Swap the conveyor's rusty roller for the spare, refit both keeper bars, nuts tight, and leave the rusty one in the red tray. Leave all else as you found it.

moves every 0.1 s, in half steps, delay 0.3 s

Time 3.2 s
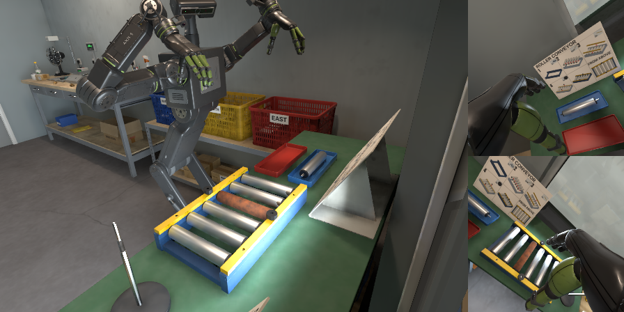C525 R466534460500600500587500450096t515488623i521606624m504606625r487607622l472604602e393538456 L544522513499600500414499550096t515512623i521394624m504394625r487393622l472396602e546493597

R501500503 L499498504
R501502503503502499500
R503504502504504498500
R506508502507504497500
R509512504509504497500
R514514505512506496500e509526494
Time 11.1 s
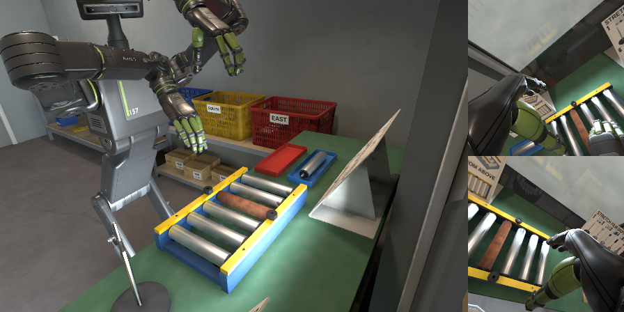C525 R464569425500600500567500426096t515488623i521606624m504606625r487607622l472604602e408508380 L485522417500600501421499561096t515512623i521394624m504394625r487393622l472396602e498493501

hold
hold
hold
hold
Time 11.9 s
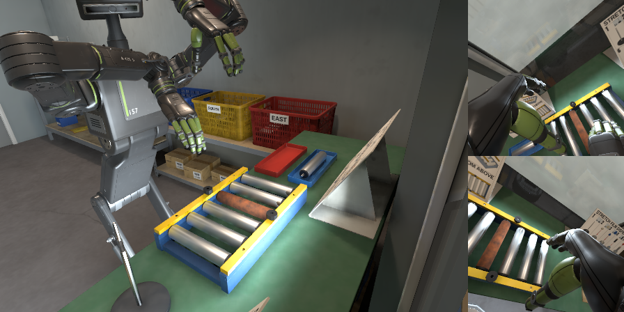C525 R463569424500600500567500426096t515488623i521606624m504606625r487607622l472604602e407508380 L485522417499600500421499562096t515512623i521394624m504394625r487393622l472396602e498493500

E566522
E588529
E589529
E568522
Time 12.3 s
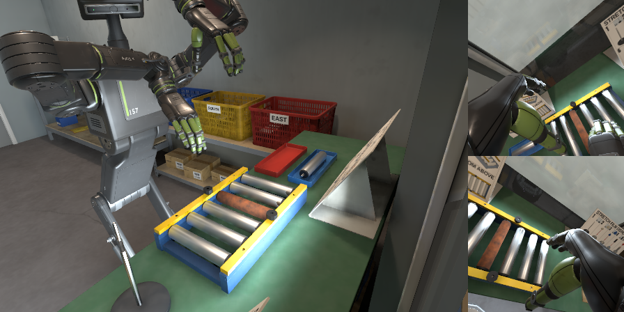C525 R464569425500600500567500426096t515488623i521606624m504606625r487607622l472604602e407508380 L485522417499600500421499562096t515512623i521394624m504394625r487393622l472396602e498493500

hold
hold
hold
hold
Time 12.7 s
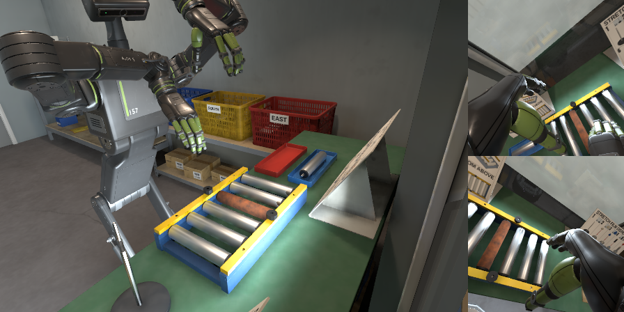C525 R464569425500600500567500426096t515488623i521606624m504606625r487607622l472604602e407508380 L485522417499600500421499562096t515512623i521394624m504394625r487393622l472396602e498493500

hold
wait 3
Li501500500r500511501l500502501
Li502500500m501500500r500542494l502524507
Li502500500m502500500r502563467l506554496
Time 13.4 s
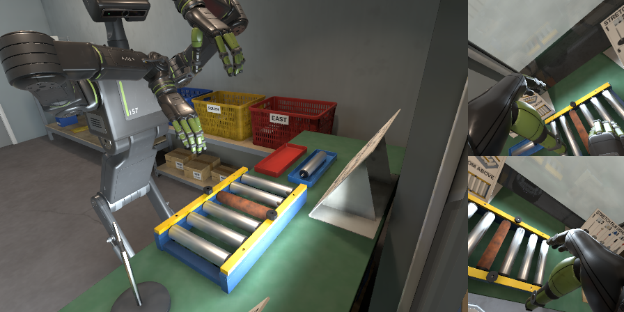C525 R464569425500600500567500426096t515488623i521606624m504606625r487607622l472604602e407508380 L485522417499600500421499562096t515512623i521394624m504394625r487393622l472396602e498493500

Lr503550448l507560468
Ll505538455
Ll501511465
Ll500500486
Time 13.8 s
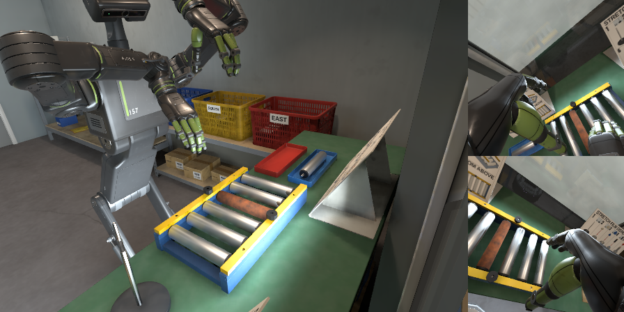C525 R464569425500600500567500426096t515488623i521606624m504606625r487607622l472604602e407508380 L485522417499600500421499562096t515512623i523395624m505394625r488451602l476439605e498493500

Lr500499495l500499494
hold
Ri501500500r500489501l500498501
Ri502500500m501500500r500458494l502476507
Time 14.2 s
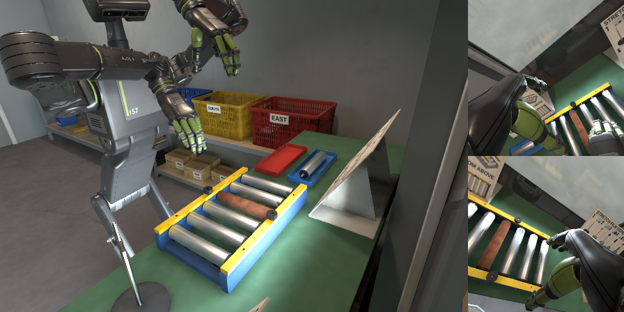C525 R464569425500600500567500426096t515488623i521606624m504606625r487607622l472604602e407508380 L485522417499600500421499562096t515512623i523394624m506394625r490461570l478462562e498493500

Ri502500500m502500500r502437467l506446496
Rm502500500r503450448l507440468
Rl505462455
Rl501489465
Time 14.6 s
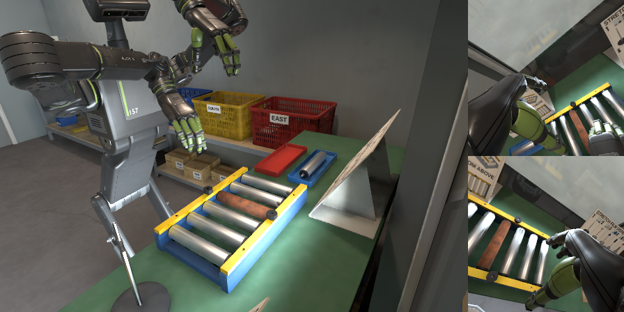C525 R464569425500600500567500426096t515488623i523605624m505606625r487576620l473588608e407508380 L485522417499600500421499562096t515512623i523394624m506394625r490460566l479461560e498493500

Rl500500486
Rt500501500i500499500m500499500r500501495l500501494 Lt500499500i501501500m500501500
R502506509500504500500t500512501i500485501m500488500 L504510499500504500500t500488501i500515501m500512500
R509520518500510500500 L514528495500512500500i500515501
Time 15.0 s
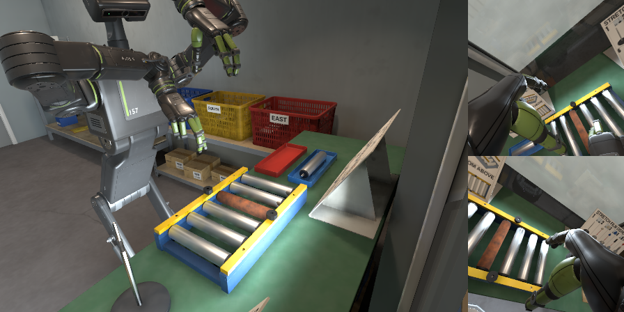C525 R464569425500600500567500426096t515488623i523606624m506606625r490539571l478538564e407508380 L485522417499600500421499562096t515512623i523394624m506394625r490460566l479461560e498493500

R516538528500518500500t500514501i501487500m500488500 L526548491500518500500t500486501i500513500m500512500
R522548539500524500500t500512500i501489500m500488500 L536562488500524500500t500489500i500511500m500512500
R523558540500526500500t500513500i500488500m500488500 L542574483500530500500t500488500i500512500m500512500
R520568540498530501500t500513500i500488500m500488500 L545586480499534498500t500487500i500512500m500512500
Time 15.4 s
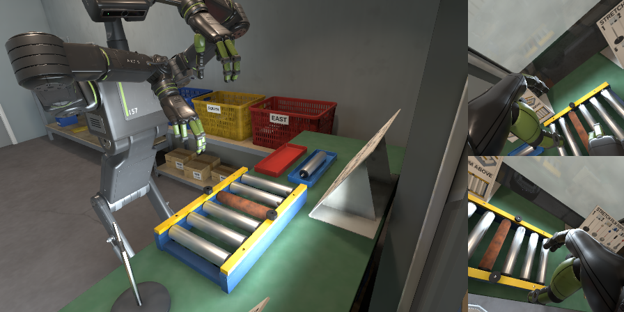C525 R465572427500600500563500422079t515499624i523591625m506595625r490540566l479539560e410509381 L486526416500600501425499566079t515501624i523409625m506405625r490460566l479461560e500495500

R516568531500528500500t500510500i500495500m500490500 L547590479497536500500t500490500i500505500m500510500e537566515
R510564523500526500500t500503500i500497500m500495500 L546592478498536501500t500497500i500503500m500505500e531566514
R503558513500522500500t500502500m500496500 L547590476500536500500t500498500m500503500
R499550506499518498500t500502500i500497500r500500499e523534517 L547592476499536498500i500502500
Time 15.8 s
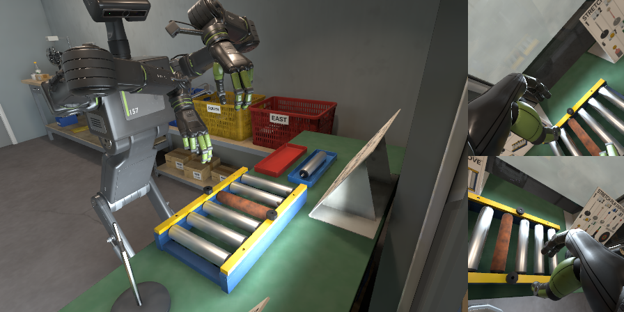C525 R470586435499600500546500411049t515514625i524577625m506581625r490540566l479539560e426516390 L496543411500600501442499581050t515486625i523423625m506420625r490460566l479461560e507507502

R498542501499512498500t500508499i500495499m500496499r500500497l501501498e515522513 L547590476499536498500t500493499i500505499m500504499r500500498l500499498
R498534501500506500500t500503500i500498500r500500499l500501500 L546592475499536498500t500497500i500502500m500502500r500500499l500499500
R498522501t500499500i500502500m500501500r500500501 L543592477500536500500t499500500i500499500m501500500r500500501
Rl500500501 L538588481500534500500t500502500r500500501
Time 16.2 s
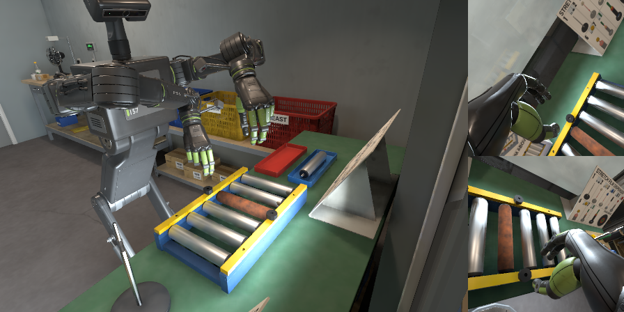C525 R471597437500600500533500405043t515518625i524575625m506576625r490540566l479539560e434524396 L506561407500600501463499593044t515483625i523425625m506424625r490460566l479461560e513521504

L529584485497532500500m500499500
L520578490497528500500e493552480
L511568494499520498500e492538486
L503558498499510498500
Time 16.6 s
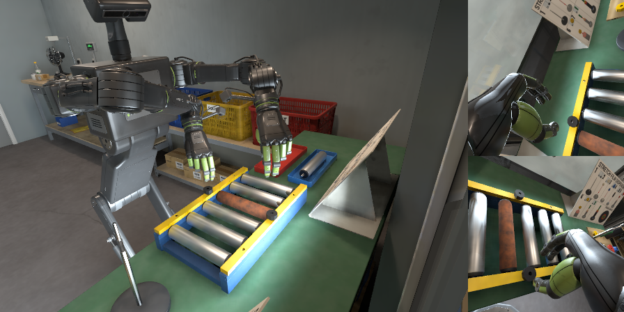C525 R471603437500600500530500405041t515519624i524575625m506575625r490540566l479539560e435527397 L516583401500600501491499600041t515481624i523425625m507425625r490460566l478460560e514536501

L500550500500504500500
L498538501
L498524501
hold
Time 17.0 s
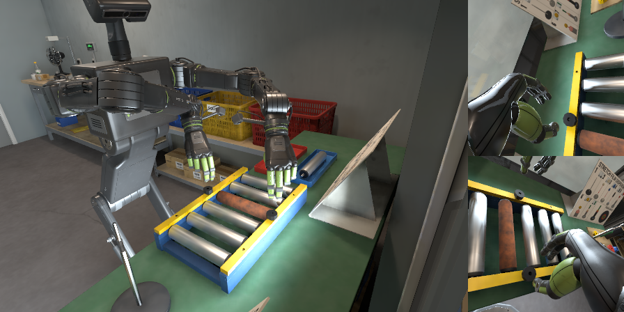C525 R471602437500600500530500405042t515519624i524575625m506575625r490540566l479539560e435527397 L519598400500600500504500600042t515481624i523425625m506425625r490460566l478460560e512545499

hold
hold
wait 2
R496500498 L496494501
hold
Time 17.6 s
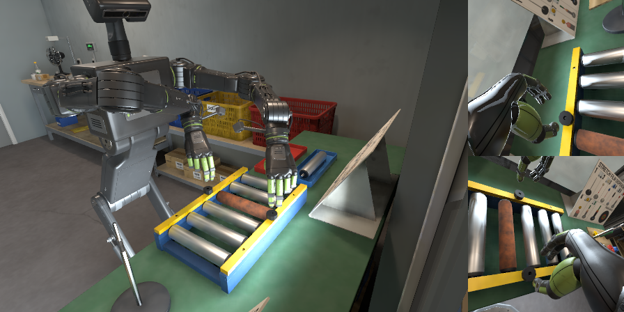C525 R471602437500600500530500405042t515519624i524575625m506575625r490540566l479539560e435527397 L519603400500600500504500600042t515481624i523425625m506425625r490460566l478460560e512549499

L496496501
hold
hold
R497514502 L497514502
R497530502 L495532506
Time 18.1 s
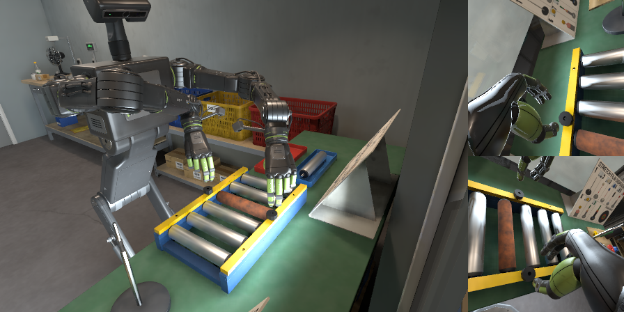C525 R471603437500600500530500405042t515519624i524575625m506575625r490540566l479539560e435527397 L518602400500600500504500600042t515481624i523425625m506425625r490460566l478460560e512549499

R497540502 L493544508
R497542502 L495544506
R497538502 L495538506
R495532504 L495534506
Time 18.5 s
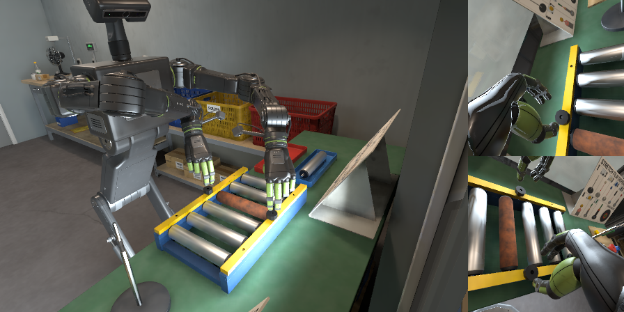C525 R471607437500600500530500405042t515519624i524575625m506575625r490540566l479539560e436530397 L518607400500600500504500600042t515481624i523425625m506425625r490460566l478460560e512550499

R494524502 L496526505
R497518502 L495520504
R498510501
hold
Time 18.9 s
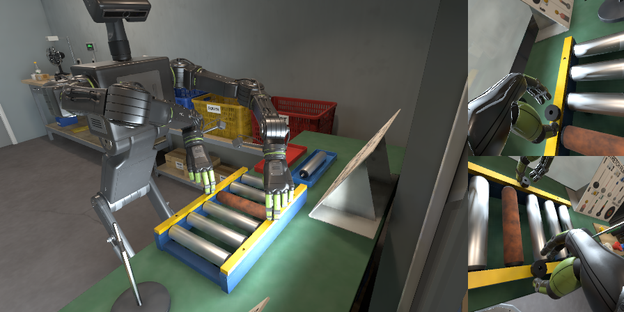C525 R471615437500600500530500405042t515519624i524575625m506575625r490540566l479539560e437536398 L518615401500600500504500600042t515481624i523425625m506425625r490460566l478460560e511555500

R497498500
Rt500505500i500496500m500495500 Lt500495500i500504500m500505500
L498498501
Rt500505500i500496500m500495500 Li500504500m500505500
Rt500504500i500496500m500495500 Lt500496500i500504500m500505500
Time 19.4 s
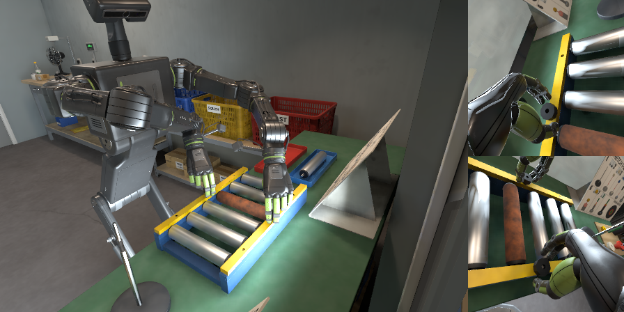C525 R470617437500600500530500405042t515519624i524575625m506575625r490540566l479539560e437538399 L517617402500600500504500600041t515481624i523425625m506425625r490460566l478460560e511557500

Rt500504500i500496500m500495500 Li500504500m500505500
Rt500504500i500496500m500495500 Lt500497500i500504500m500505500
Rt500499500i500496500m500495500 Lt500497500i500504500m500499500
Ri500496500m500495500 Lt500501500i500502500
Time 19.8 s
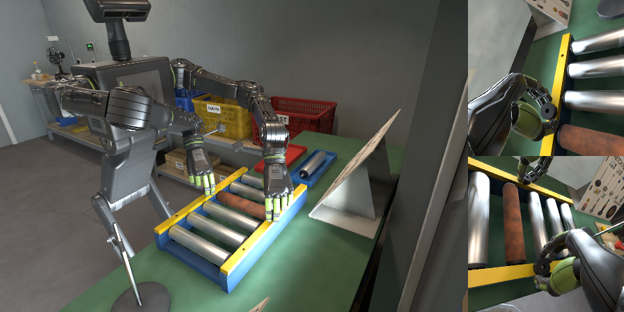C525 R470617437500600500530500405029t515525624i524570625m506568625r490540566l479539560e437538399 L518617402500600500504500600029t515476624i523431625m506431625r490460566l478460560e511557500

Rt500501500i500501500m500499500 Lt501491498i500504499m500506498r500500499l501500499
Rt501513497i499497499m500496498r500500499l500500499 Lt501482495i499508497m500511496r500500497l501500497
Rt502524493i499492497m500492496r500500497l500500497 Lt501483496i499507498m500510497
Rt503530489i498487496m500488494l501500497 Lt502482495i499509498m500510497r500500497l501500497
R498498501500496500500t503528490r500500497 L496496501500496500500r500500497l500500498
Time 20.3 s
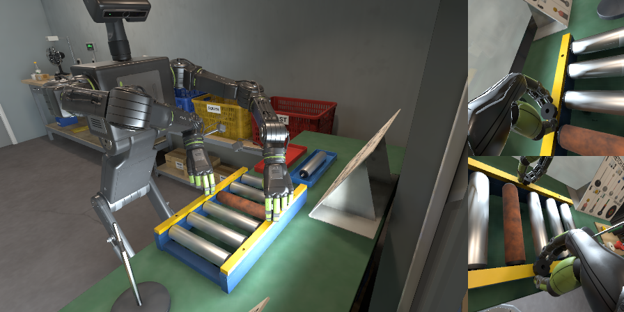C525 R471617437500600500530500405026t515524625i524566625m506564626r490540566l479539560e437537399 L518617402500600500504500600025t515474624i524434625m506433625r490460566l479460559e511557500

R500496500500472500500i498487496m499487494r500500497l501501498 L496498501500472500500r500500497l500500498
R500496500502446499500l500500498e476492468 L496498501500448500500t502480494i498510497m499511496r500500497l500500498e499508506
R498496501502430499500r500500497l500500498e460508450 L496498501499432498500t503477492i498511496m499512495r500500497l500499498e494522502
R498496501502424499500m500488495r500500497l500500498e444526437 L498498501499422498500t504474491i498513496m499514494l500499498e492516499
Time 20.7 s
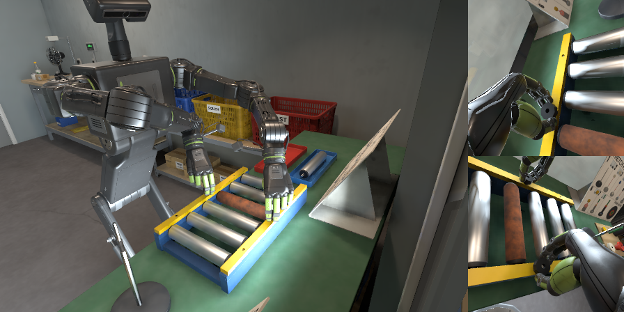C525 R470617438499600500534500406022t515528624i523566625m506563625r490540562l479539557e437538399 L518618402500600500500500600024t515473624i524434625m506433626r490460561l479460556e511557500

R498496501500420497500 L498496501500418500500r500499498l500499498
R497496502500418497500r500501498l500501498 L498496501500416500500t504475491l500499498
R497496502499432498500 L498496501499430498500r499499498
R497496502500464500500 L498496501499462498500
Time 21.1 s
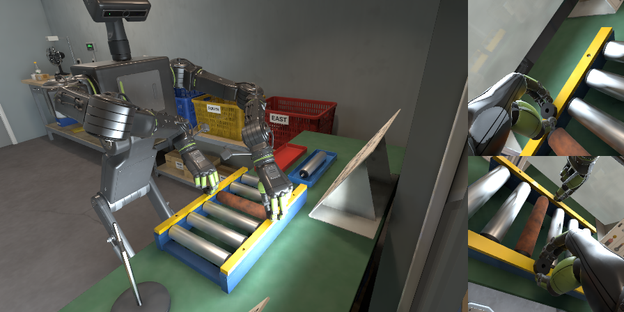C525 R471617437499600500576501435022t515528624i523566625m506563625r490540559l479540554e429539389 L517618402500600500452500587023t514472624i524434625m506434625r491460558l479459553e510559501

Ri498486496r499501499l500501499 Lt504478492i498512496m500512495r499499499
Lt504480494i498510497m500511496r500498499
Lt503483495i498509498m500509497
Rt501515496i499492498m500493497 Lt501490498i499505499m500505499r500499500
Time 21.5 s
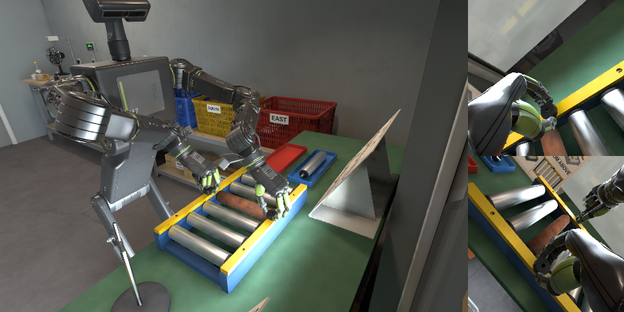C525 R471617437500600500595500469022t515528624i523566625m506563625r491541558l479541552e421536382 L517618401500600499421500562023t515472624i524434625m505434625r490459556l478459551e507561494

Rt500501500i500499500m500499500 Lt499499500i500501500m500501500r500501500
Rt500498500i500502500m500502500 Lt499501500i501498500m500498500
Rt500496500i500504500m500504500r501500500 Lt500503500i500496500m500496500
R497498502500500500500t500491500i500509500m500510500r500500502l500499501 Lt500509499i500491499m500491499r500501502l500501501
Rt500490500i500511500m500513500r500500504l500500503 Lt500511500i500491500m500490500r500501504
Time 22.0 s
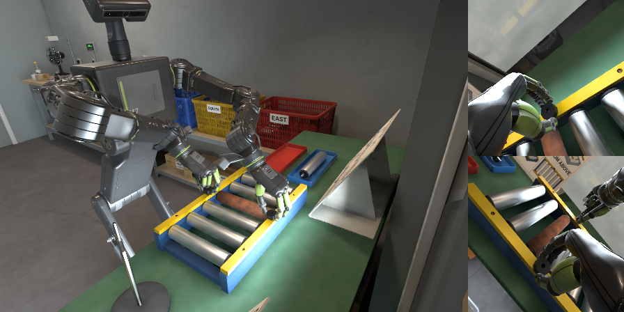C525 R471617437500600500595500469024t515527624i523567626m506565626r490542557l478542552e420535382 L517617401500600499421500562026t515474624i523433626m505433626r490458556l478458551e507561494

Ri500506500m500509500r500499503l501498505 Lt500507500i500494500m501494500r500501503l501502505
Rt500497500i500501500m501503500r500497504l500499503 Lr500501506l501501504
Rr500498504
Rr500500502l500500502 Lr500500504l500500502
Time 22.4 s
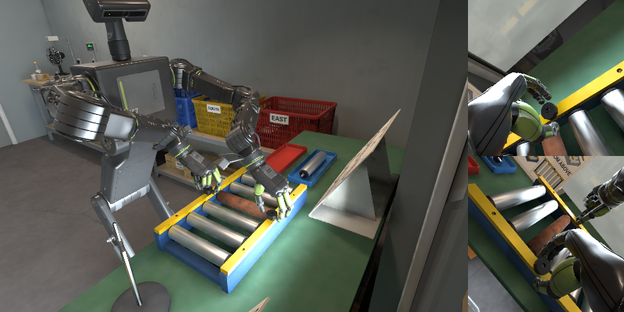C525 R470617437500600500595500469044t515518624i523578626m506577626r490541560l478541554e420535382 L517617401500600499421501562045t515483624i524424625m506423625r490459559l478460552e506561494

R506498501r500500502 L503498500r500500502
R518502497r500500502 L514502492r500500502l500500502
R524502489r500500502l500500501 L515502481
R521500474r500501501l500500501 L507502470l500500502
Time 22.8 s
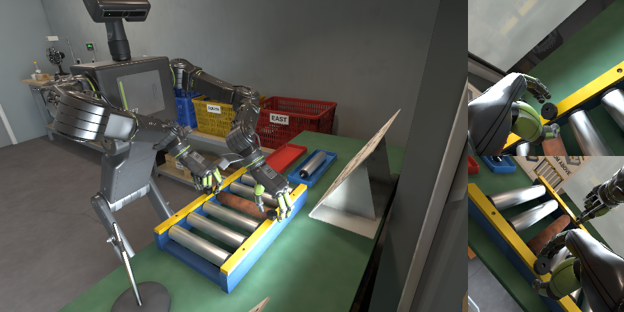C525 R470617437500600500595500469046t515516624i523577626m507578626r490539563l478540557e420535382 L517617401500600499421500562046t515484624i524423625m506423626r490460564l479461557e506561494

R520498467r500501501 L506498465
R531498471t498506500e495492496 L519496465t502494500
R540498487t499510500e512492509 L533498477t502491500
R542496508t502512500l501499501e525496519 L543498497t500490500
